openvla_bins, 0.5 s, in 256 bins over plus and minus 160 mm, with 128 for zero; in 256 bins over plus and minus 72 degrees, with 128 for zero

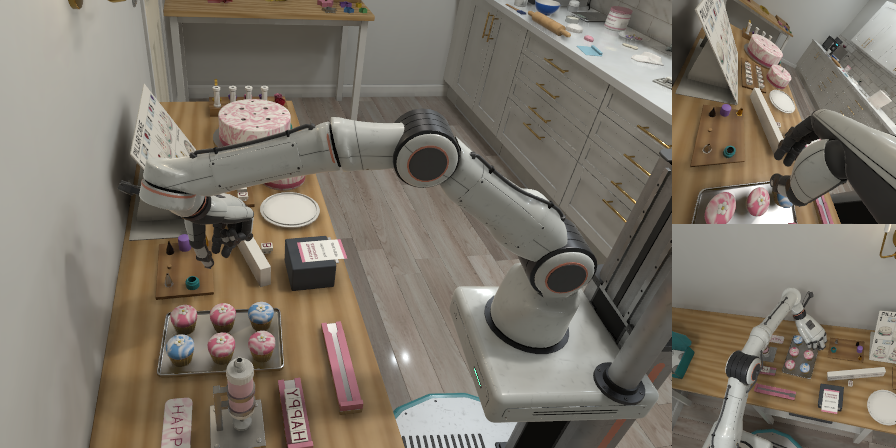R -257 63 1122, -8 80 60, 40 -52 75, 24, tips 21 44 176, 34 89 178, 9 89 178, -14 57 94, -30 56 85. Base. Camera 1734, 8 -79 -60

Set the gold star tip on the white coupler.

95 89 216 131 106 111 45 128 128 128 128 128 128 128 128 128 128 128 128 128 128 128 128 128 128
